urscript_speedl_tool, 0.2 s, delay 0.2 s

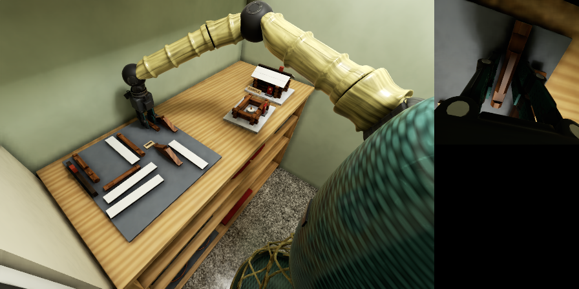R -308 608 718, 1 100 0, 64 -1 77, 30. Base. Camera 639, 2 73 69, 100 -3 0

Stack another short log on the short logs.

speedl(in_tool([0.000, 0.000, 0.000, 0.00, 0.00, 0.00]), a=5)
rq_move(207)
set_base([0.000, 0.000, 0.00])
